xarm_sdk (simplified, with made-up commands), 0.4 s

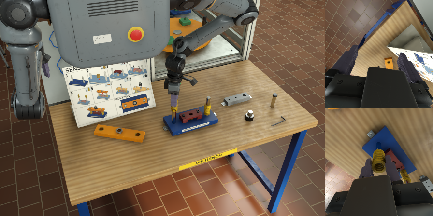R 211 -283 165, 1 0 -100, 91 -42 1, 31. L 380 300 293, 0 0 -100, 63 -77 0, 94. Base. Camera -938 119 1144, 73 -22 -64, -29 -96 0
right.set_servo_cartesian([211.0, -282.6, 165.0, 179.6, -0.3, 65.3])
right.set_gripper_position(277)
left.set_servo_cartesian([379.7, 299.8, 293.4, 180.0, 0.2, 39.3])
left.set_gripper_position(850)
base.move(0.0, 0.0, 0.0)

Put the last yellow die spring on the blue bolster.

right.set_servo_cartesian([210.7, -282.6, 97.8, 179.6, -0.3, 65.3])
right.set_gripper_position(0)
left.set_servo_cartesian([379.7, 299.9, 293.5, 180.0, 0.2, 39.3])
